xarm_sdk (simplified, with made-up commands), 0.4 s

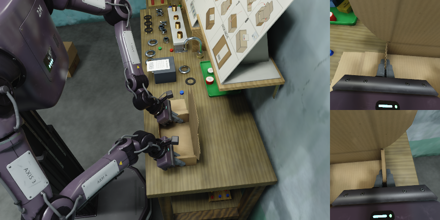R 449 -106 35, 60 -1 -80, -2 -100 0, 8. L 468 104 25, 68 0 -74, -1 -100 -1, 2. Base. Camera 416 -567 916, -1 64 -77, 99 -8 -8
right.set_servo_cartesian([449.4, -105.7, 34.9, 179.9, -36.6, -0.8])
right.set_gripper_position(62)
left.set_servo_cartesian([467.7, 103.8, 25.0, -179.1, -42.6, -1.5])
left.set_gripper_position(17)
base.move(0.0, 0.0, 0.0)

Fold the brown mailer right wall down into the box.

right.set_servo_cartesian([453.1, -106.5, 32.8, 179.8, -36.6, -0.8])
right.set_gripper_position(0)
left.set_servo_cartesian([470.6, 102.9, 22.7, -179.1, -42.5, -1.5])
left.set_gripper_position(3)
base.move(0.1, 0.1, 0.0)
